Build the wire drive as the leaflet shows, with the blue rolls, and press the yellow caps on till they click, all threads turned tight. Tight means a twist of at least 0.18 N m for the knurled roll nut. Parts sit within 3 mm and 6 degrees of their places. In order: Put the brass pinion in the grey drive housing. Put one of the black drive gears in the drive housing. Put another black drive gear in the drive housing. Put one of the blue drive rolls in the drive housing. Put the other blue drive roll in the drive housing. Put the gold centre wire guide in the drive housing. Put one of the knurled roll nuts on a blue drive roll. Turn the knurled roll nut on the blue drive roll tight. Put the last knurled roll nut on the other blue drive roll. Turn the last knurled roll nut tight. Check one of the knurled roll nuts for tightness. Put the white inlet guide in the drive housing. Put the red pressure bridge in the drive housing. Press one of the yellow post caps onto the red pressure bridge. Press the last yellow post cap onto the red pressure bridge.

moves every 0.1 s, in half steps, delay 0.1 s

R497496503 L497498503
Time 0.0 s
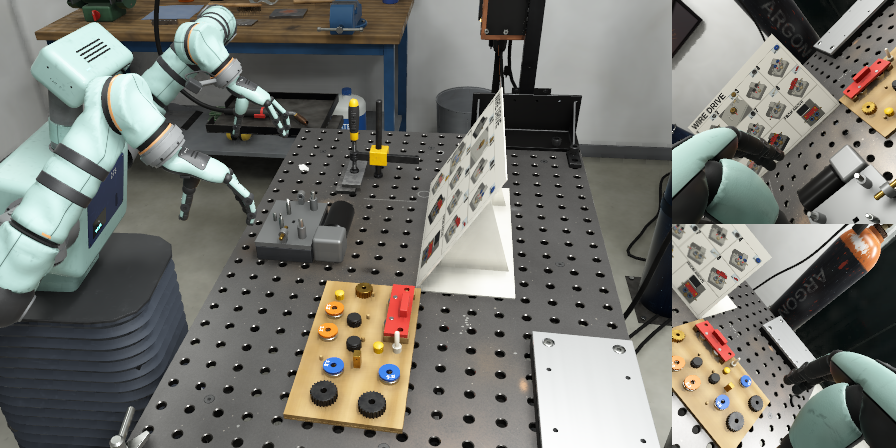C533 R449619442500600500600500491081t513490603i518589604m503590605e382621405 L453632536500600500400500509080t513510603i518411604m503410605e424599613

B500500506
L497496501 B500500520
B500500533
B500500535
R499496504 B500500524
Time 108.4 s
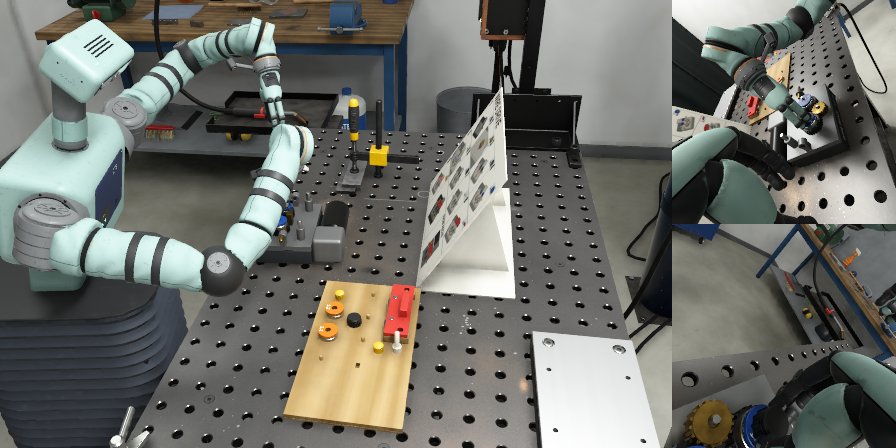C533 R460679548500600499480501598017t511521604i518552605m503550605e437666469 L453653596500600499463500593034t513484604i518437605m503437605e392632660

R497496497503600499500t504517496i499488496
R496496499501600498500t505518495i499486495m501495498e501480479
R494496498500600500500t506519494
R494496498502602501500
R494496498501594498500m500493497
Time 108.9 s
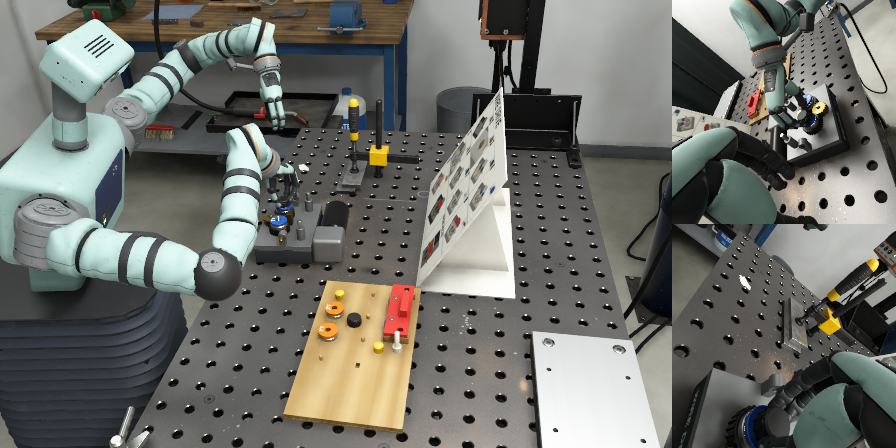C533 R460679548499600499569501572016t509522604i518552605m504551605e437661461 L453653596500600500463500593034t513484604i518437605m503437605e392632660

R496494499501558498500
R496494499500520500500t509518495
R494496498
Rt511518495
R494496498498506499500t511519494i499486495
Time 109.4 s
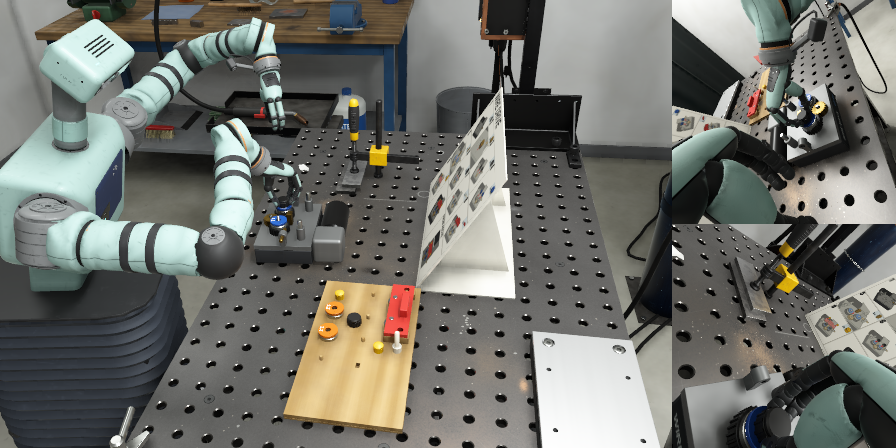C533 R460679548500600500590500544016t507523604i518551605m503551605e439652464 L453653596500600500463500593034t513484604i518437605m503437605e392632660

R494496500500532500500t512519494e505480523
R494496500499558502500i498485494
R494496500499570502500t512519494
R494496500498574499500
R494496500498576499500
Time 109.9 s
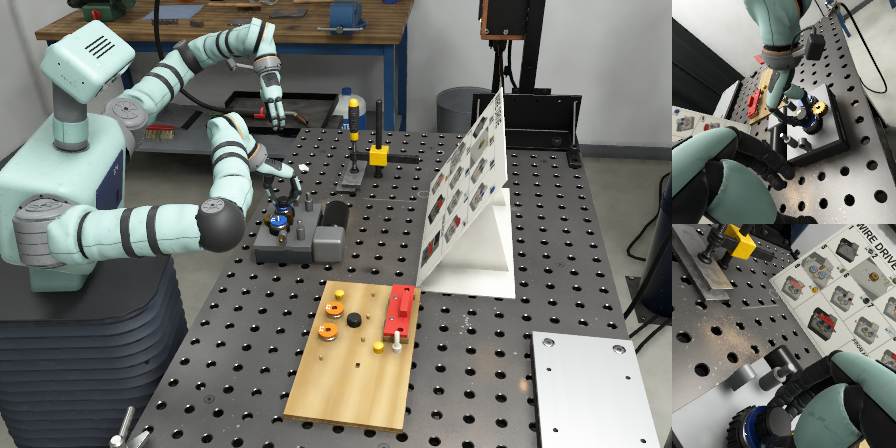C533 R460679548500600501600500501016t508523603i518551605m503552605e440643471 L453653596500600500463500593034t513484604i518437605m503437605e392633660

R494494500498570499500t513519494m500491496
R494494500500544500500
R494494498500518500500t515519494m501489496
Rt506516494m501488495
R491496495t500513496m501487495
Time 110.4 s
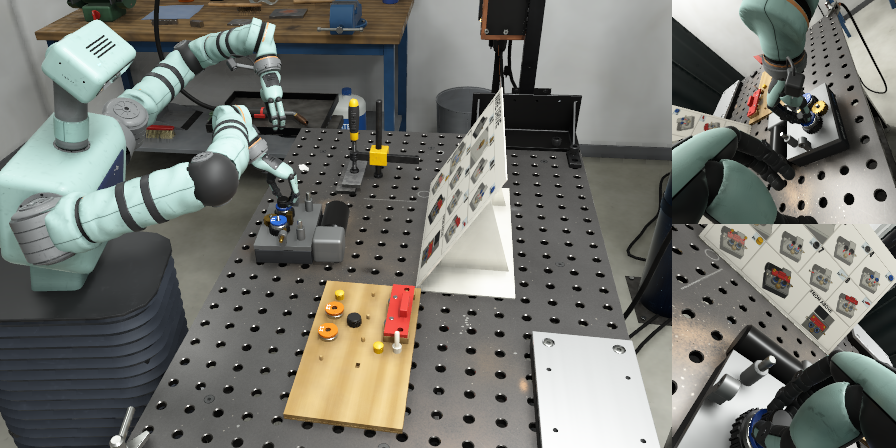C533 R460679548501600500592500461010t521529603i518549605m503553606e437627482 L453654596500600499463500593034t513484604i518437605m503437605e392633660

Rt496506498i499490496m501491496
Rt498500500i500497499m501498499
Rt499497500i500501500m500501500
Rt499497501i500502500m500501500
Rt498496501i500501500m500501500
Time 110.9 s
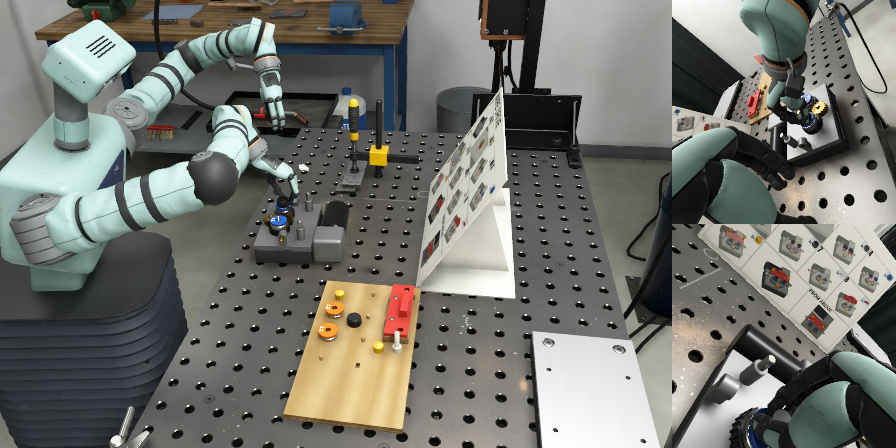C533 R460679548501600500592499461011t523529602i518552605m503555606e437627483 L453653596500600499463500593034t513484604i518437605m503437605e392633660

Rt499497501i500501500m500501500
Rt498493500i499505499m500505499
Rt495488501i499511499m500510498
Rt493489501i499512499m500509499
Rt494493501i500507500m500504500
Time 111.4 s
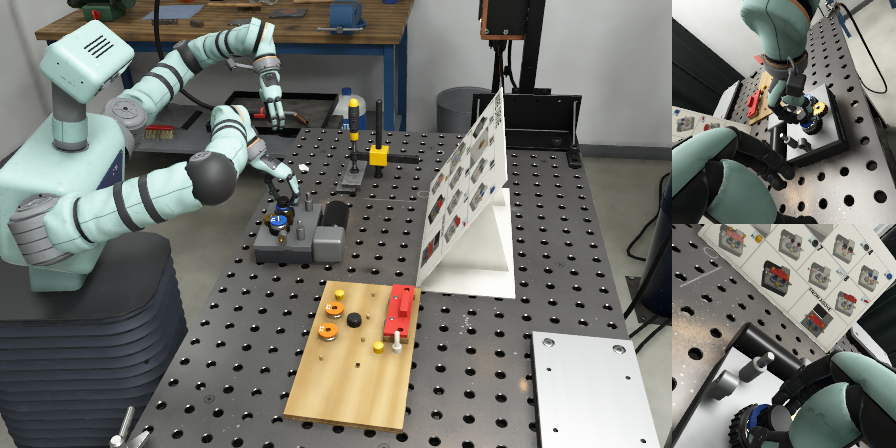C533 R459678548500600500592500461031t519519603i517561605m503563605e437627483 L453653596500600500463500593034t513484604i518437605m503437605e392633660

R498496499500492500500t496497501i500501501e505520491
R498498499499456502500t497499501e515560463
R497498497499418502500
R498498495500402500500t499500500
R499498496503400499500
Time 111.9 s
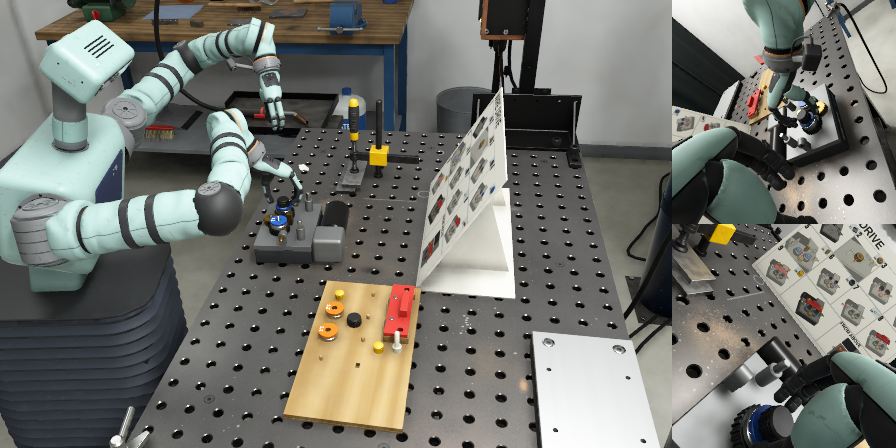C533 R459678548499600499600501502038t513514605i517565606m503565605e439638475 L453653596500600499463500593034t513484604i518437605m503437605e392633660

R499498497502400501500
R499498497500398500500e484590461
R498498499501398498500
R499498497503406499500
R499498497503442499500
